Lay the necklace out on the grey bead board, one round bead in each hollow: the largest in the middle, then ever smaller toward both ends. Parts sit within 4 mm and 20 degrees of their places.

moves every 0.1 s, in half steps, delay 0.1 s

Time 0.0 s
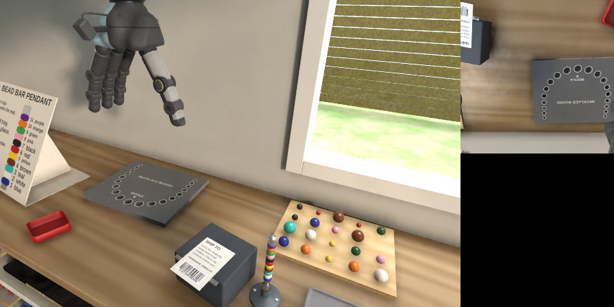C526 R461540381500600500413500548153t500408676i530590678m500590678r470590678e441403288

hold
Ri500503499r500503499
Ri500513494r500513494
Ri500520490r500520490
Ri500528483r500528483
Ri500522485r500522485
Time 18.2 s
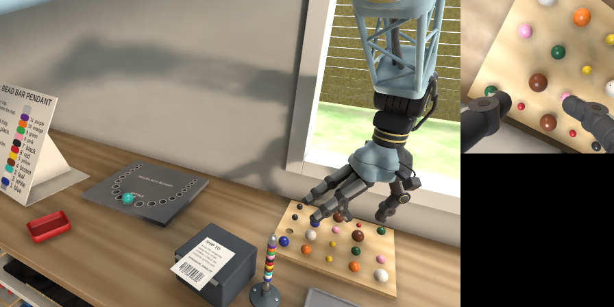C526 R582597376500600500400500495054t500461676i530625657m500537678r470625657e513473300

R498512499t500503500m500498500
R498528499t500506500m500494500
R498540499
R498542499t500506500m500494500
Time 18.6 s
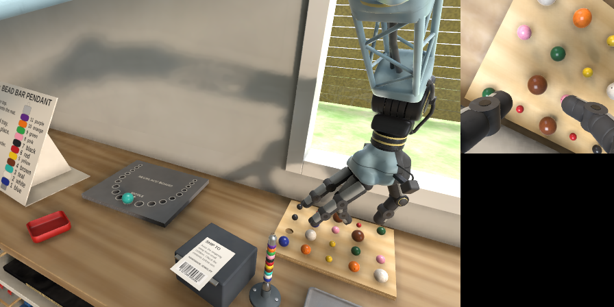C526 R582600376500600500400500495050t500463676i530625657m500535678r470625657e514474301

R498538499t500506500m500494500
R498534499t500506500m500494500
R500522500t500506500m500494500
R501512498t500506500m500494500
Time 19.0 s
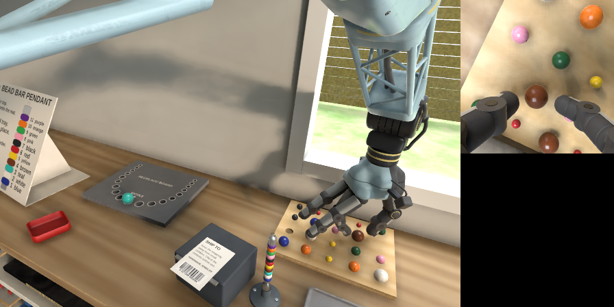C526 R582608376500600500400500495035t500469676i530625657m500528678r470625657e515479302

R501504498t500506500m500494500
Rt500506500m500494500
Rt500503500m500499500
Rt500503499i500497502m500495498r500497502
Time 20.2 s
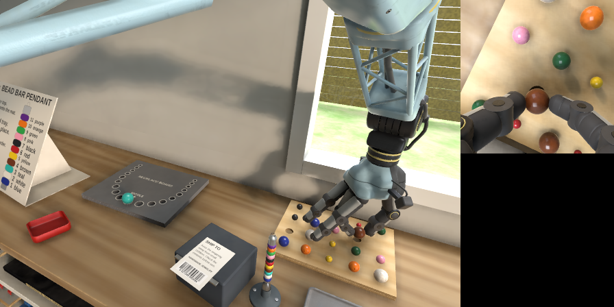C526 R582606376500600500400500495023t500476676i530613666m500522679r470614666e515477301

R499466502
R500472500i500499500r500499500
R500482500
Ri500497502r500497502
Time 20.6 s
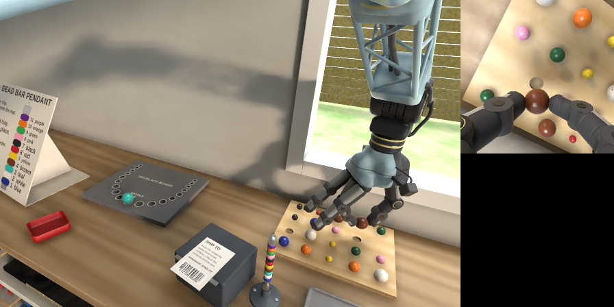C526 R582599376501600500400501495023t500476676i530615665m500522679r470615665e514473300

Ri500497502r500497502
hold
R497500501
R489498503500498500500
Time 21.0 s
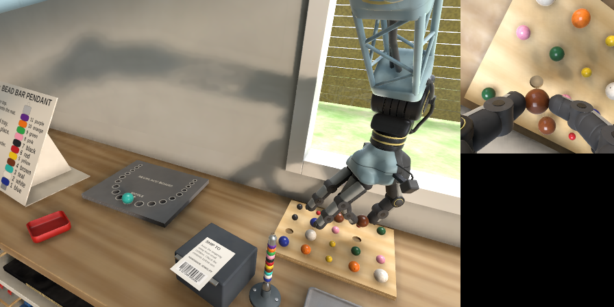C526 R582598376500600500400500495023t500476676i530611667m500522679r470611667e513473300

R474496508
R451492514500496500500
R432490519500494500500
R411486525500492500500
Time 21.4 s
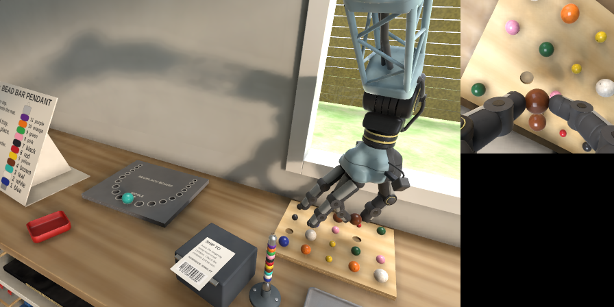C526 R578598377500600500400500494023t500476676i530611668m500522679r470611668e512469301

R398484528499492502500
R388484532499492502500e452448524
R389486530499490502500
R388488529500490500500
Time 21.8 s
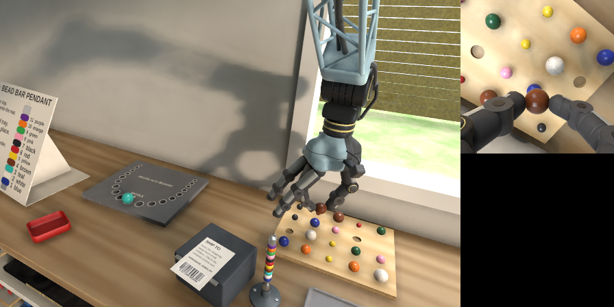C526 R557595383500600501401500488023t500476676i530611668m500522679r470611668e503458304

R388490529500490500500
R386490528499488502500
R386492528499488502500
R387494527499488502500
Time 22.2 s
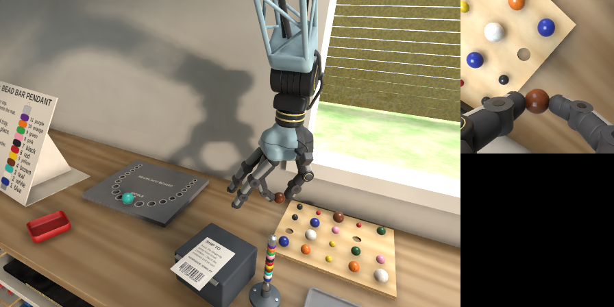C526 R533593390501600501402501480023t500476676i530611668m500522679r470611668e493449309

R386496524499486502500
R386498524499486502500
R386498524500486500500
R385500523500486500500
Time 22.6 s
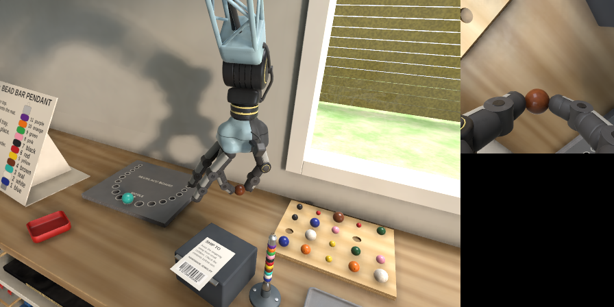C526 R512592395500600500404500472023t500476676i530611668m500522679r470611668e484444313

R386500521499484502500
R387502519499484502500
R387504519499484502500
R384504520500484500500
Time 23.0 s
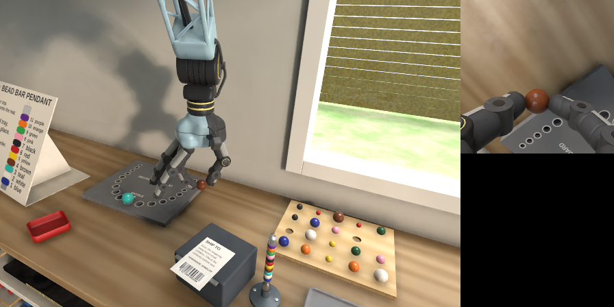C526 R486592400500600500408500461023t500476676i530611668m500522679r470611668e474440319

R384504520500484500500e443492528
R385504518500482500500e443494528
R386504517499482502500e445498527
R388504518499484502500e451500526
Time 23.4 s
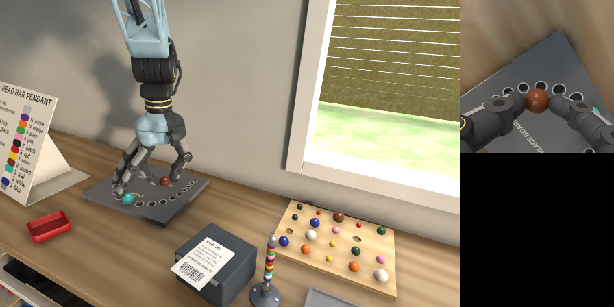C526 R461593404500600500413500450023t500476676i530611668m500522679r470611668e462439325

R394504519502484501500
R408504516502486501500
R424502512500488500500
R446500507500492500500
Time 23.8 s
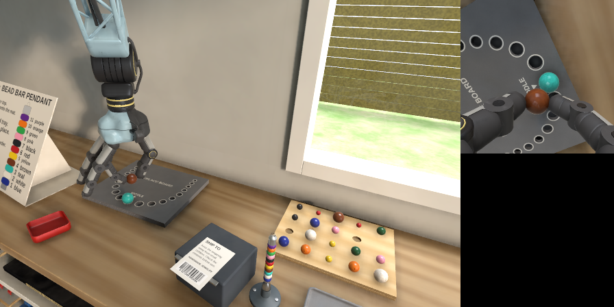C526 R440594408500600500420500440023t500476676i530611668m500522679r470611668e452439330

R465500504500494500500
R483500501
hold
hold
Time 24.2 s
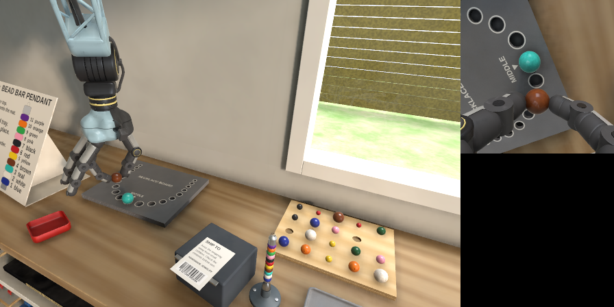C526 R431594409500600500423500437023t500476676i530611668m500522679r470611668e448440332

hold
R502514501
R501530503
R501542503
R501544503
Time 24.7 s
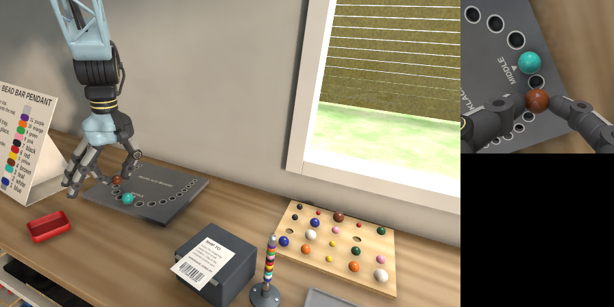C526 R431597409500600500423500437023t500476676i530611668m500522679r470611668e448442333

R499540502
R499536502
R500526500
R501518498
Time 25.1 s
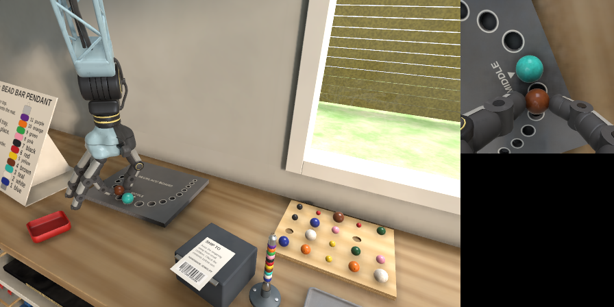C526 R431605410500600500423500437023t500476676i530611668m500522679r470611668e448447337

R501508498
hold
hold
hold
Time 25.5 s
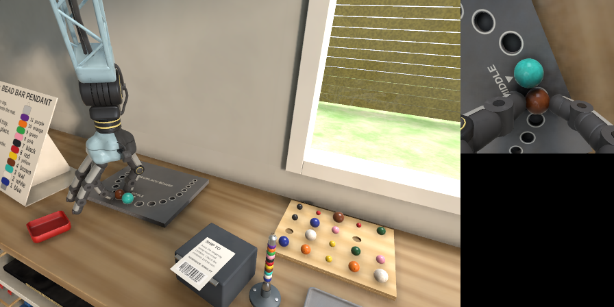C526 R431608410500600500423500437023t500476676i530611668m500522679r470611668e448449338

R500502500t500502500m500496499
Rt500499500m500499500
Rm500501500
Rt500499500
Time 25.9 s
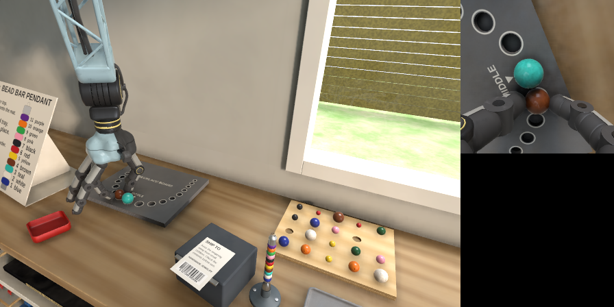C526 R431608410500600500423500437024t500476676i530611668m500523679r470611668e448449338

Rt500499500m500501500
Rt500498500m500501500
R500490500t500494500i500501499m500505500r500501499
R503478499t500492499i500507495m500508499r500507495
R506464499500502500500t500490499i500510492m500510499r500510492
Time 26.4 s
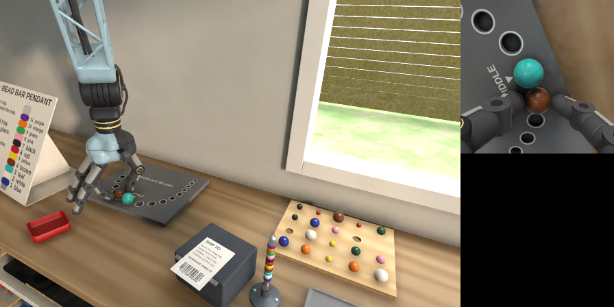C526 R431608410500600500423500437029t500473676i530611668m500525679r470611668e448448338

R514458497500504500500t500490500i500510492m500509500r500510492
R539458494502508501500t500493500i500508494m500506500r500508494
R569462491501514503500
R595474488502520504500i500502498r500502498
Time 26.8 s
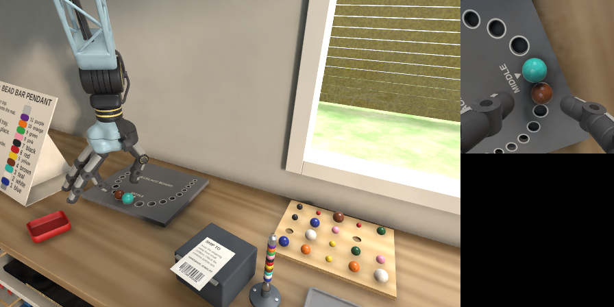C526 R435600409500600501421500439050t500463676i530622659m500535678r470622659e450443334

R605484490503524502500
R609492487503524502500i500501499r500501499
R609496487503524502500i500503497r500503497
R612500487503524502500i500503497r500503497
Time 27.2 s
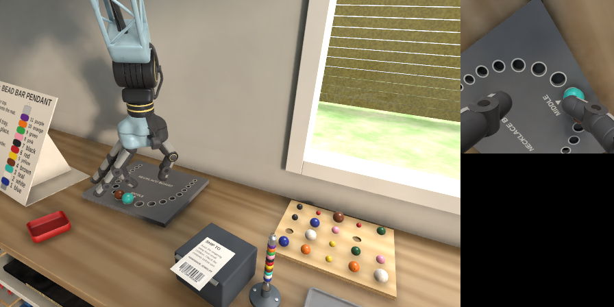C526 R455596407498600503412500453053t500461676i530620661m500537678r470620661e461441327

R610500486503526502500i500504496r500504496e545504476
R610502486503526502500i500503497r500503497
R610502486503524499500i500503497r500503497
R612502487503524499500i500503497r500503497
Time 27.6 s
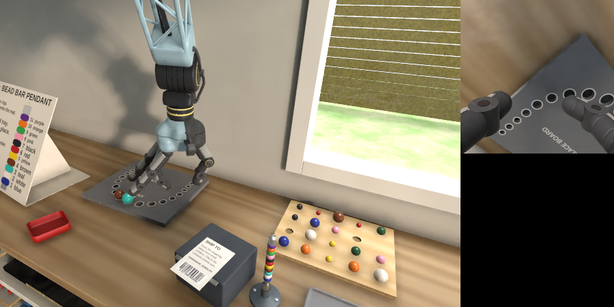C526 R476596404497600505405499467053t500461676i530620661m500537678r470620661e472442321

R610500486504524500500i500503497r500503497
R610500486504524500500i500503497r500503497
R610500486504524500500i500503497r500503497
R609500487504524500500i500507494r500503497
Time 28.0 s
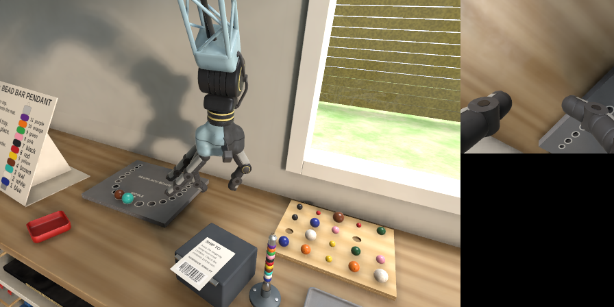C526 R502596401498600508401499486053t500461676i530618663m500537678r470618663e482445316

R609498487506524499500r500503497
R610498486504524498500i500508493r500504496
R610500486503526499500i500503497
R609500487504524500500r500506495
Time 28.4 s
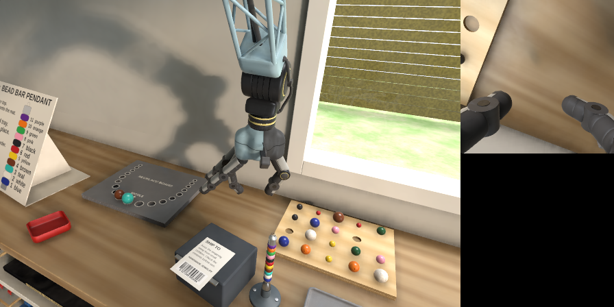C526 R525596398500599511400500504053t500461676i530624658m500537678r470615665e491449311

R610500486506524499500
R610500486504524498500
R607502486504524498500r500505496
R604506487504524498500r500505496
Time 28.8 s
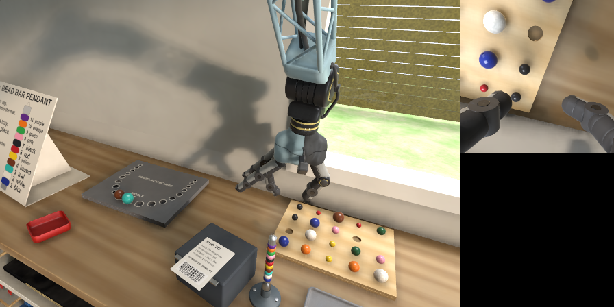C526 R548596395502599514402499522053t500461676i530625657m500537678r470618663e499455308

R599504488504524498500r500505496
R585504489504520498500r500504496
R569504491504514498500r500503497
R549502493502510497500
